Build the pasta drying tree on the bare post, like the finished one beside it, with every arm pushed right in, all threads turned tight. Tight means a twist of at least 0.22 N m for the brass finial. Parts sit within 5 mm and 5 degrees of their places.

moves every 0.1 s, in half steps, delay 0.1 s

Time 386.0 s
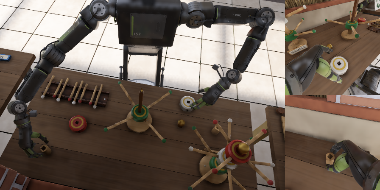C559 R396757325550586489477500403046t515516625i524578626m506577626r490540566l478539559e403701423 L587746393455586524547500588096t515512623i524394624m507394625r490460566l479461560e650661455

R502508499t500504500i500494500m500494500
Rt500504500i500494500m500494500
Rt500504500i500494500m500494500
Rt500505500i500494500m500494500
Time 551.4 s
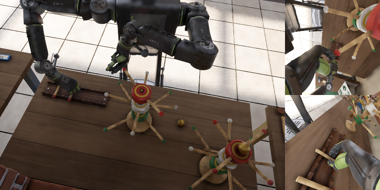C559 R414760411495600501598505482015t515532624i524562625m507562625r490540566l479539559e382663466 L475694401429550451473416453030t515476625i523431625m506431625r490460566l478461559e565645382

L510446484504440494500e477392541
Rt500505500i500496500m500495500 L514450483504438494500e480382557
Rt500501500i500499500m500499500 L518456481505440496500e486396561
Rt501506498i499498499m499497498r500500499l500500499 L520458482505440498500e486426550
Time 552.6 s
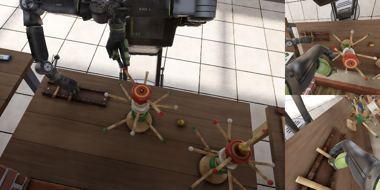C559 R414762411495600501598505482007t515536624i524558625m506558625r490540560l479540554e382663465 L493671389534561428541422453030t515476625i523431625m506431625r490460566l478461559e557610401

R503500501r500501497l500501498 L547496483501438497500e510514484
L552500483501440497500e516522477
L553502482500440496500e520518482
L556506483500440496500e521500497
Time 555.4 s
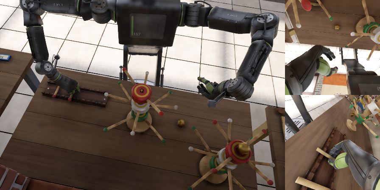C559 R415762411495600501598505482007t515536624i523558625m507558625r490543556l478542551e382663465 L574686377449532580468407517030t515476625i523431625m506431625r490460566l478461559e627636409

L532506507510440502500e554540561
L528504509511442504500e549538564
L524504509509446505500e542538564
L520504506509452505500
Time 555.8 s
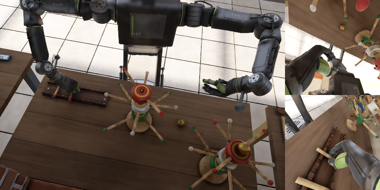C559 R415762411495600501598505482007t515536624i523558625m507558625r490543556l478542551e382663465 L580687377418525551468406494030t515476625i523431625m506431625r490460566l478461559e639645422

L513502505505468502500
L508500503503482501500
hold
hold
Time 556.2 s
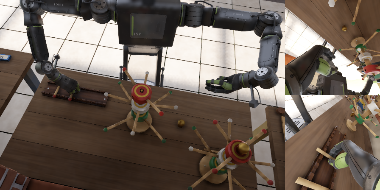C559 R415762411495600501598505482007t515536624i523558625m507558625r490543556l478542551e382663466 L583687377406521529473405482030t515476625i523431625m506431625r490460566l478461559e644650432

L500502500500500500500
hold
hold
R500494500 L500500500
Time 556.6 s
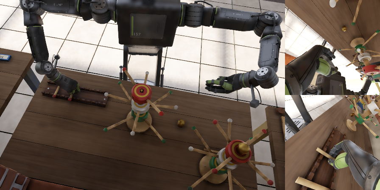C559 R415762411495600501598505482007t515536624i523558625m507558625r490543556l478542551e382663466 L583687377406520528474405481030t515476625i523431625m506431625r490460566l478461559e644650432

R500486500
R503468501500498500500
R506452499500496500500
R518436492501486502500
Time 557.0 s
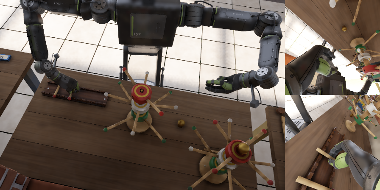C559 R415758411495600501598505483007t515536624i523558625m507558625r490543556l478542551e382662468 L582687377406520528474405481030t515476625i523431625m506431625r490460566l478461559e644650432

R535424484503474501500
R550414475503464501500
R561408470502456504500
R567406469500452504500
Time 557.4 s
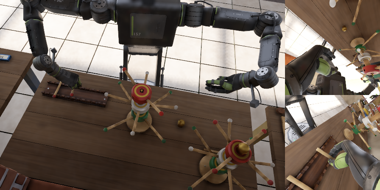C559 R422742407494600501600506500007t515536624i523558625m507558625r490543556l478542551e382662468 L583687377406521528474405481030t515476625i523431625m506431625r490460566l478461559e644650432

R568406471499452503500
R571406472499452503500
R572408476499452503500
R573408478498452501500e520488399 Le500500500
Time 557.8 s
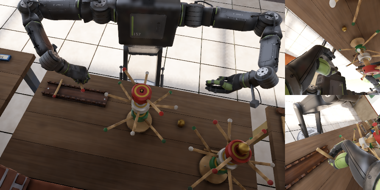C559 R437721400491600497593509536007t515536624i523558625m507558625r490543556l478542551e382664452 L583687377406521528474405481030t515476625i523431625m506431625r490460566l478461559e644650432

R576410479496452500500
R579410480496452500500
R582414482495452498500
R586422485494452496500
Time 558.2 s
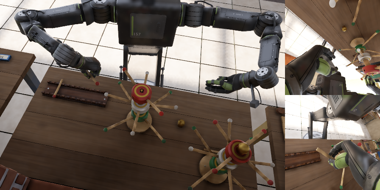C559 R454700394493599491573511567007t515536624i523558625m507558625r490543556l478542551e388660429 L583687377406521528474405481030t515476625i523431625m506431625r490460566l478461559e644650432

R591428487492450497500
R596436489492450497500e582458405
R601444491491448495500e593454414
R605456494490448493500e601460423
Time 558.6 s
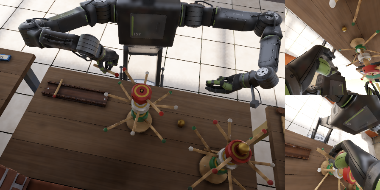C559 R474684390500599484543514589007t515536624i523558625m507558625r490543556l478542551e404652406 L583687377406521528474405481030t515476625i523431625m506431625r490460566l478461559e644650432

R609468499490448493500
R615482501490446492500
R615496502490446492500e617486449
R614512503490448492500e616492460
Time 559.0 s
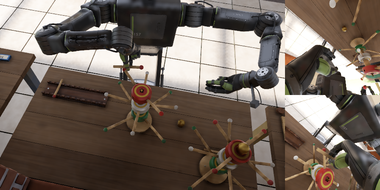C559 R499676389512597480506520598007t515536624i523558625m507558625r490543556l478542551e427646391 L583687377406520528474405481030t515476625i523431625m506431625r490460566l478461559e644650432

R610522505490452492500e605490474
R600530507491456491500e596488485
R589534508491460491500e584496491
R572536504493466490500e569512493
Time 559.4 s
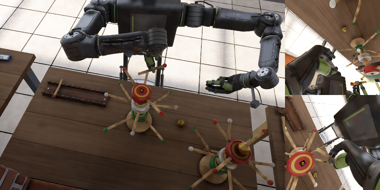C559 R524680389526595480471527592007t515536624i523558625m507558625r490543556l478542551e451643384 L583687377406520528474405481030t515476625i523431625m506431625r490460566l478461559e644650432

R557538500494472492500e555518495
R531536495496480495500
R502528490498490496500
R485518487499496498500t500511497m499493497
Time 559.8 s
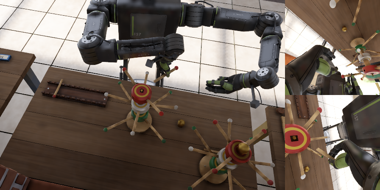C559 R537688389534592483453533582007t515536624i523558625m507558625r490543556l478542551e463647383 L583687377406520528474405481030t515476625i523431625m506431625r490460566l478461559e644650432

R481512487
R486506493
R490502498
hold
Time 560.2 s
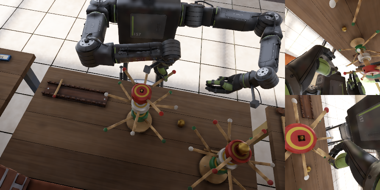C559 R535692386535592483452533581007t515536624i523558625m506558625r490543556l478542551e461649382 L583687377406520528474405481030t515476625i523431625m506431625r490460566l478461559e644650432

hold
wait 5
R495500504
hold
hold
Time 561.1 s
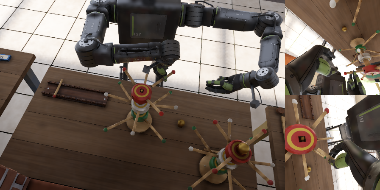C559 R534692386535592483452533581007t515536624i523558625m506558625r490543556l478542551e460649382 L583687377406520528474405481030t515476625i523431625m506431625r490460566l478461559e644650432

hold
R496500500
R493502499
R492504497
R491504495
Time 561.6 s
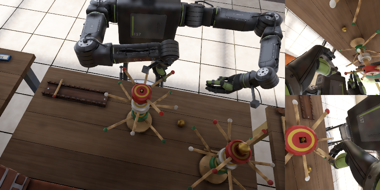C559 R533692386535592483452533581007t515536624i523558625m506558625r490543556l478542551e459649382 L583687377406520528474405481030t515476625i523431625m506431625r490460566l478461559e644650432

R491502495
R492500497
R493500499
R493498499
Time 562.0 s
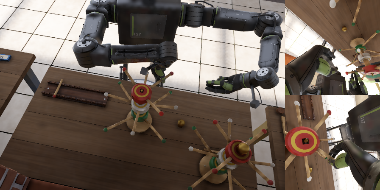C559 R532692385535592483452533581007t515536624i523558625m506558625r490543556l478542551e458650382 L583687377406520528474405481030t515476625i523431625m506431625r490460566l478461559e644650432

R493498499
R493498499
R494498501
R494498501
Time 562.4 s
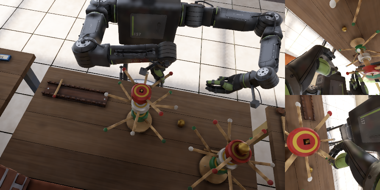C559 R531692384535592483452533581007t514536624i523558625m506558625r490543556l478542551e457650382 L583687377406520528474405481030t515476625i523431625m506431625r490460566l478461559e644650432

hold
hold
R499500503
R502500505
R502500505
